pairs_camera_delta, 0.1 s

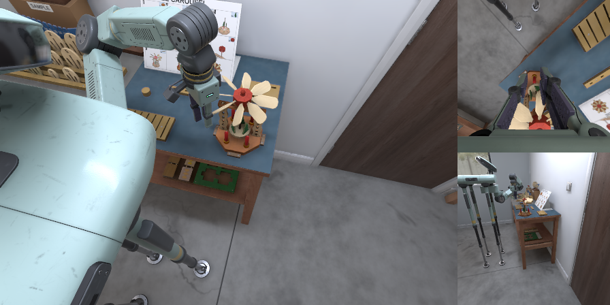R -65 -94 621, 0 50 86, -56 -72 42, 23. Base. Camera 1541, 0 -51 -86

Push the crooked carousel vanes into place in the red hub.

position x=+2 y=+6 z=+13 rotation rx=-0.1 ry=+0.0 rz=+0.0
